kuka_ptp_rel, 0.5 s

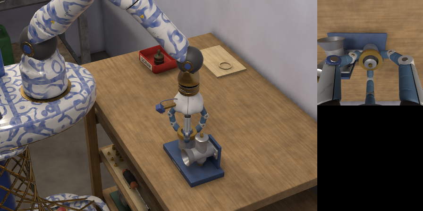R joints 55 37 12 102 -10 42 -97, 386 -338 91, 1 0 -100, 52 86 0, 52, tips 0 -33 146, 30 18 146, -29 17 146. Torso joints 569. Base. Camera -232 -1397 1094, 36 72 -60, 90 -45 0

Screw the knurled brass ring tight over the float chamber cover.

PTP_REL {A1 -9.57, A2 -0.79, A3 -12.19, A4 0.29, A5 10.49, A6 -0.48, A7 40.54}
GRIP(37.7)
SET_thumb({thumb_x 0.0, thumb_y -7.2, thumb_z 2.8})
SET_index({index_x 8.0, index_y 5.5, index_z 4.6})
SET_middle({middle_x -8.0, middle_y 4.3, middle_z 4.6})
